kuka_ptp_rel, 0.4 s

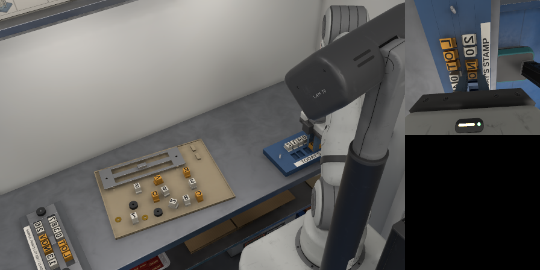R joints 37 45 112 -1 23 -125, 450 -297 41, 0 -1 -100, -100 2 0, 20. Torso joints 587. Base. Camera -361 558 1159, 64 -34 -68, -50 -86 -4

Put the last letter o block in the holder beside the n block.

PTP_REL {A1 0.00, A2 -0.03, A3 0.07, A4 0.14, A5 -0.04, A6 -0.12}
GRIP(31.8)
